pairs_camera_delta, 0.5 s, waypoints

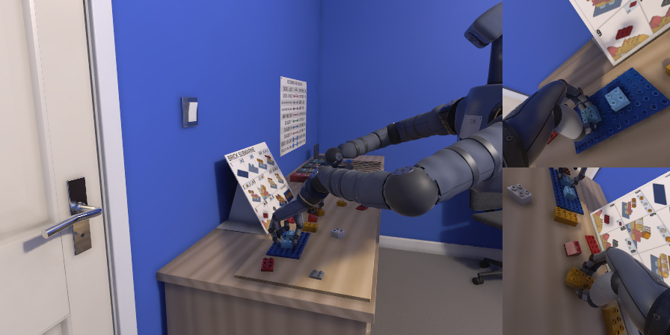R 248 160 1358, 1 98 18, -85 10 -52, 25, tips 15 26 124, 24 66 125, 7 67 125, -10 43 56, -22 42 51. L 105 215 1044, 0 98 18, 94 6 -32, 25, tips 14 -24 124, 22 -64 126, 5 -64 125, -10 -43 56, -22 -42 51. Base. Camera 440, -1 -98 -18

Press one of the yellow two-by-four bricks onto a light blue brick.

R: position x=-2 y=+1 z=+1 rotation rx=+0.0 ry=+0.0 rz=-0.1 grip=-15 thumb thumb_x=+5 thumb_y=+38 thumb_z=-16 index index_x=-3 index_y=-20 index_z=-8 middle middle_x=-2 middle_y=-18 middle_z=-8 ring ring_x=+0 ring_y=-1 ring_z=+0 little little_x=+1 little_y=+0 little_z=+0 | L: position x=+0 y=-2 z=+1 rotation rx=-0.2 ry=+0.2 rz=-0.4 grip=+3 thumb thumb_x=+0 thumb_y=+2 thumb_z=+0 index index_x=+0 index_y=-2 index_z=+0 middle middle_x=+0 middle_y=-2 middle_z=+0 ring ring_x=+0 ring_y=+1 ring_z=+0 little little_x=+1 little_y=+0 little_z=+1 | base forward=+0 left=+0 turn_left=+0.0
